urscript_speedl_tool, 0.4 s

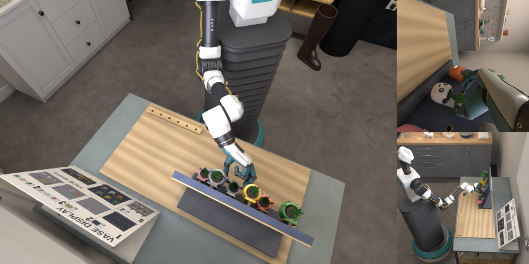R 123 756 249, -16 69 -70, 97 -3 -25, 47, tips 15 16 125, 24 78 125, 7 78 125, -10 40 65, -22 39 57. Base. Camera 914, -1 86 50, 100 1 0

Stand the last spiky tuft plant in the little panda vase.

speedl(in_tool([0.005, 0.002, -0.055, 0.00, 0.00, 0.00]), a=5)
rq_move(129)
set_thumb([0.000, 0.000, 0.000])
set_index([0.000, 0.000, 0.000])
set_middle([0.000, 0.000, 0.000])
set_ring([0.000, 0.000, 0.004])
set_little([0.002, 0.000, 0.005])
set_base([0.000, 0.000, 0.000])
